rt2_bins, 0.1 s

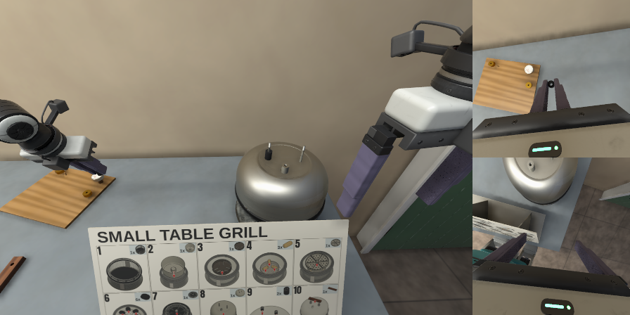R 369 -200 312, 0 0 -100, 26 -97 0, 128. L 546 462 149, 46 8 -88, 15 -99 -1, 16. Base. Camera 155 9 552, 77 8 -63, 10 -99 0

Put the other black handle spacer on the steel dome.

0 128 128 128 128 128 128 0 129 106 136 128 128 123 235 128 128 128
